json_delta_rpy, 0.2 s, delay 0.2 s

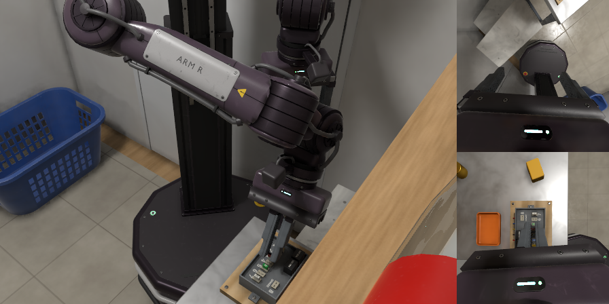R 501 60 72, 39 -32 -86, -64 -76 0, 8. L 275 137 160, 0 0 -100, 0 -100 0, 110. Camera 877 -59 643, -73 10 -68, 14 99 0

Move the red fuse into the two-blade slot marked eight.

{"right": {"position": {"x": 4.7, "y": 0.1, "z": 0.1}, "rotation": {"roll": -0.1, "pitch": 0.0, "yaw": 8.5}, "grip": 0.00}}
